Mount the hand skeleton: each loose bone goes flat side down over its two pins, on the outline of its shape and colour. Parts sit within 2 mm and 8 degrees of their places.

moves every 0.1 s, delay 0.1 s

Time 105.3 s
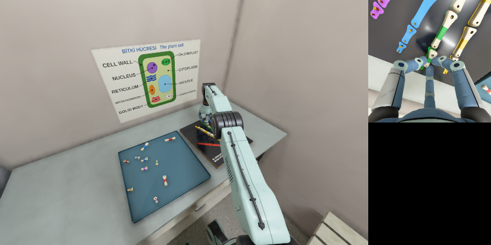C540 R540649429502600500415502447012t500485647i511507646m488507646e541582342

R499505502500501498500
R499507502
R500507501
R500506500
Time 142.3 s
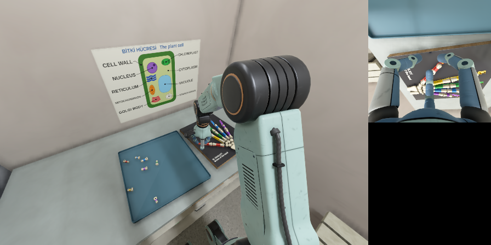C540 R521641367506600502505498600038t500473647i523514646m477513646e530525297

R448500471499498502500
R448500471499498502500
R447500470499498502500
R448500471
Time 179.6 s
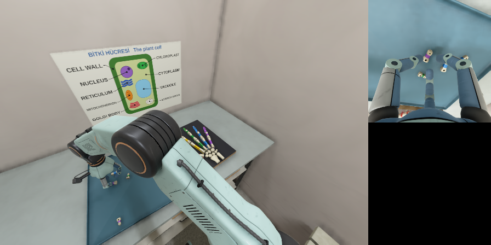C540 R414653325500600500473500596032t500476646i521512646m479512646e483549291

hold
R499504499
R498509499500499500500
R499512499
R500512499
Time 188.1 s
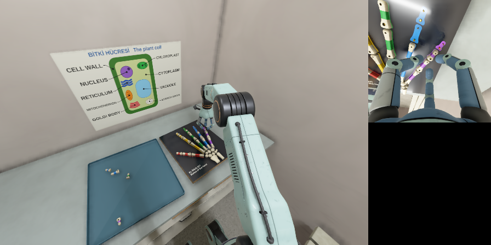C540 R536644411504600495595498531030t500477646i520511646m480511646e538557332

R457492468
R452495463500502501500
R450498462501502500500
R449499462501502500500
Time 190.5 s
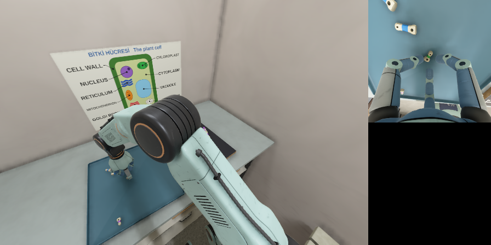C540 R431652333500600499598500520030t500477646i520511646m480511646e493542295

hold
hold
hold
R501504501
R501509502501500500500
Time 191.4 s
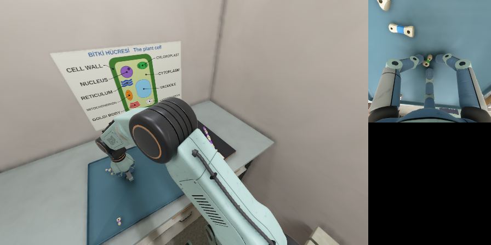C540 R431658333500600500598500520030t500477646i520511646m480511646e491544296

R500502501
hold
R500501500
Rm500501500
Rt500505500i495498500m505498500
Rt500503500i499499500m501500500
R500500500t500503499i495497498m505498498
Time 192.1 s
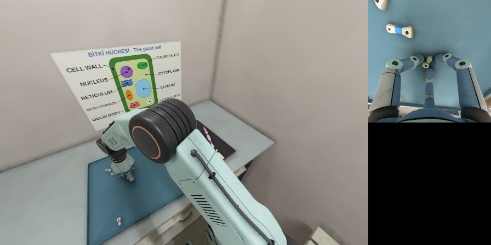C540 R431658333500600500598500520026t500479646i518511646m482510646e491544296

Rt500503499i495497498m505498498
hold
hold
Rt500502501i500500502m500500502
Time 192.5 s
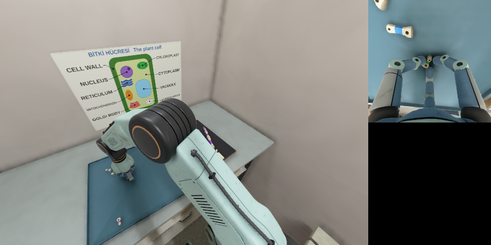C540 R431658333500600500598500520017t500482645i514508645m486508644e491544296

R500497500i500500502m500500502
R500493500t500503501i499499502m501499502
R500489500t500504501i497498501m503498501
R500488500t500501500i499500500m500499500
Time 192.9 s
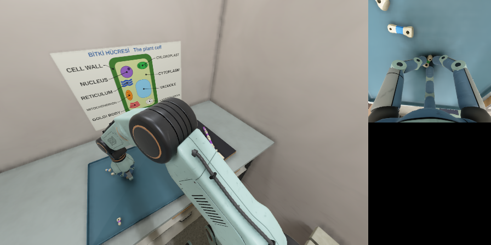C540 R431656333500600500598500520015t500485647i513507647m486508647e492543295

R500493500t500503498i496498497m504497497
R500497500m504497497
Rt500505498i495497498m506496498
Rm504496498
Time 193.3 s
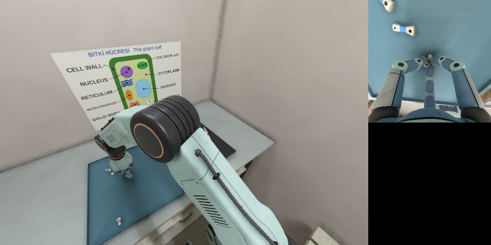C540 R431654333500600500598500520011t500486646i510506645m488508646e492542295

R501498501
R505487505500499500500
R510476512500498500500
R520475523500497500500
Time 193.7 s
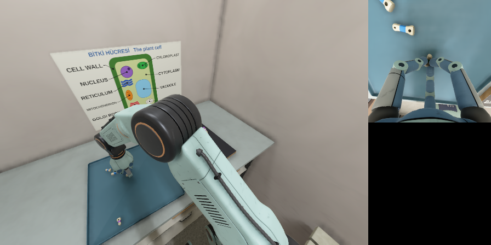C540 R433650335500600500598500521007t500487646i507504644m489508646e495540295

R529481533500496500500m501495499
R537487543500494499500
R541492548500493499500
R542497549500493499500
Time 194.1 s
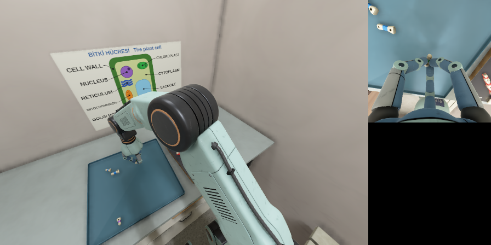C540 R446642351500600500596500528007t500486646i506504644m488507646e503537300

R542500549501494499500
R543501550501494499500
R542500550501493499500
R542500549501493499500
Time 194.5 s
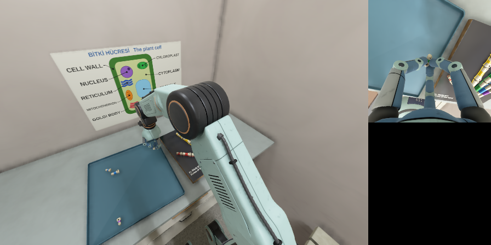C540 R463642370500600500593499536007t500486646i506504644m488507646e508539307

R543501549501493499500
R543502549501493499500
R542504550501494500500
R541506548501494500500
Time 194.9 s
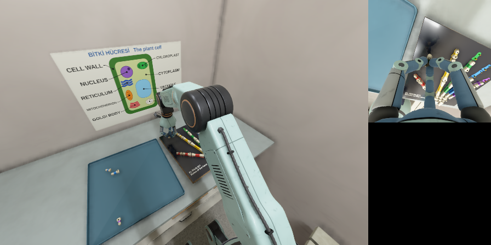C540 R484642394501600501588499547007t500486646i506504644m488507646e516549320

R540508546501493499500
R534508539501494499500
R526508530501496499500
R517509520
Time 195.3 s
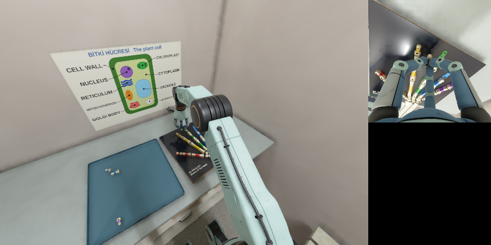C540 R499645411501600501584498554007t500486646i506504644m488507646e521559329

R510509512501499500500
R504507506
R501503502i501499500
hold
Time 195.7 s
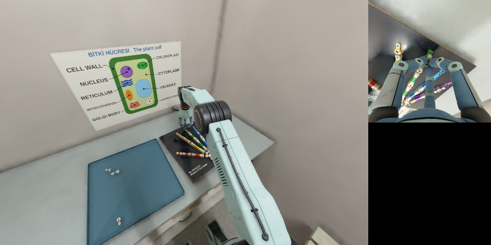C540 R504648418501600502583498556007t500486646i506504644m488507646e523566334

hold
hold
R500501500503501502500
R500502499506502505500
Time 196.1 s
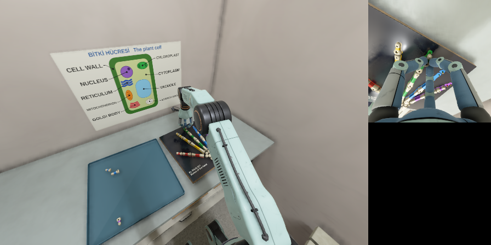C540 R504649418501600503583497556008t500486646i507504644m488507646e523566334

R501501499507502505500
R501500499506502505500
R501501500
R500502500
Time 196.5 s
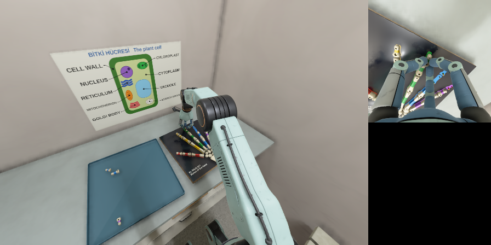C540 R504649418494599512585498553008t500486646i507504644m488507646e525558330

hold
hold
hold
R500503500501501499500
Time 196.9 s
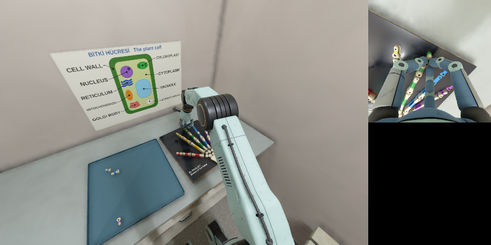C540 R504650418494599512585498553008t500486646i507504644m488507646e525558330

R500506500501502498500
R499505500
R500503500
R500504500i499500500m504499499
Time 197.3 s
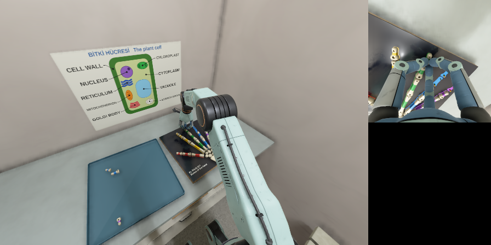C540 R504652418496599513585497552004t500490645i507503644m489505646e524558330

R500505500
R500506500i500501500
R500507501
Rm503497498
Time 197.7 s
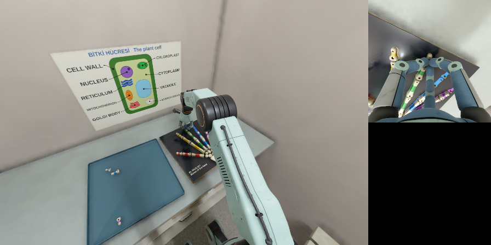C540 R504653418496599513585497552005t500489645i507504644m490507646e524559330

hold
Ri499499500
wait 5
R500503500t500500501i501500500m502497499
R500501500t500495501i506503501m497500500
R500500501t500489502i512506502m492503501
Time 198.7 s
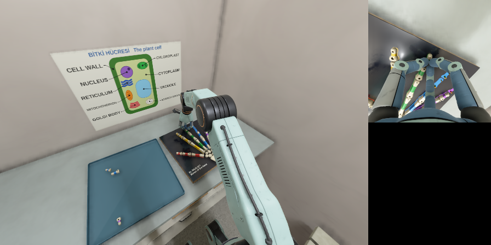C540 R504653418496599513585497552005t500489645i507504645m490507646e524559330

R500500501t500488502i512507502m490504501
R500499500t500491501m491504501
R500496500t500496500m496502500
R500493500498500500500t500499500
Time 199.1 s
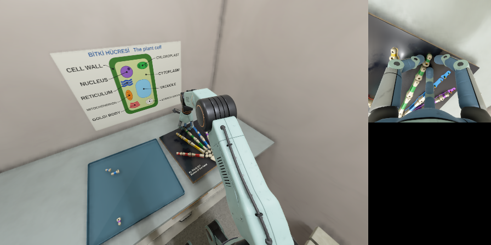C540 R504652417496599513585497552027t500478647i518510647m482511647e524559330

R500491501496500499500
R500491501494500498500
R500492500494500498500
R500495500496500498500
